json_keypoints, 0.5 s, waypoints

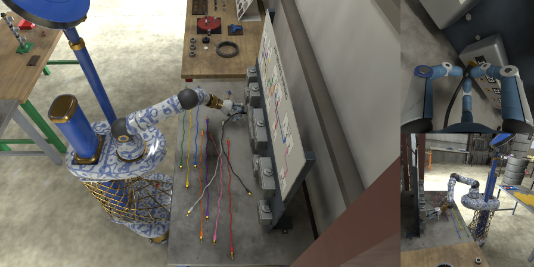R 657 307 75, 88 0 -48, 25 -86 44, 17, tips 0 -18 132, 13 7 130, -14 8 132. Base. Camera 475 -745 1305, -4 59 -81, 100 3 -3
{"arm": {"points": [551.9, 307.2, 132.8, 652.4, 323.3, 66.6, 661.5, 291.5, 82.9], "thumb": [0.0, -18.0, 132.1], "index": [13.3, 7.2, 130.4], "middle": [-14.2, 7.9, 131.6]}, "base": [0.0, 0.0, 0.000]}

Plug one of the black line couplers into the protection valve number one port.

{"arm": {"points": [544.0, 306.6, 137.3, 643.2, 327.1, 68.9, 654.8, 286.5, 89.7], "thumb": [0.0, -21.1, 132.6], "index": [18.7, 10.8, 132.7], "middle": [-19.2, 11.1, 132.0]}, "base": [-0.1, 0.0, 0.000]}
